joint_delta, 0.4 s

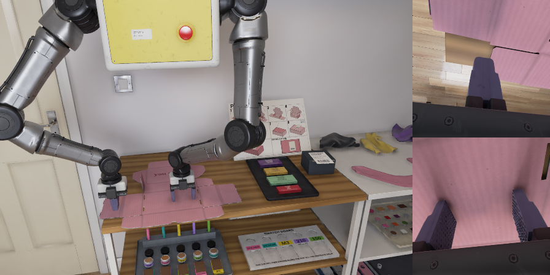R joints -14 2 -46 77 -9 -66 42, 155 -8 15, 0 0 -100, 13 -99 0, 70. L joints -26 41 -54 105 -1 -59 73, 36 229 65, 0 2 -100, 14 -99 -2, 0. Torso joints 738. Base. Camera -875 -98 677, 93 -1 -37, -2 -100 -3

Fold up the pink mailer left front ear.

R504497500484499512502501 L489462496423455532514501 B500500500
